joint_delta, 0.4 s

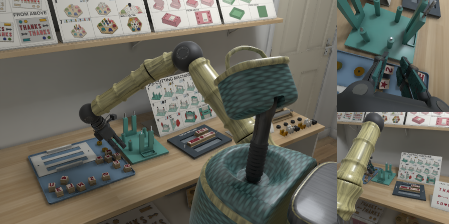R joints 127 9 30 88 -55 -80 -27, 787 -169 79, -16 -51 -85, -96 29 0, 31. Torso joints 529. Camera -225 672 914, 58 -68 -45, -75 -66 3

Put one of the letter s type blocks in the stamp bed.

R493497498500496509500500
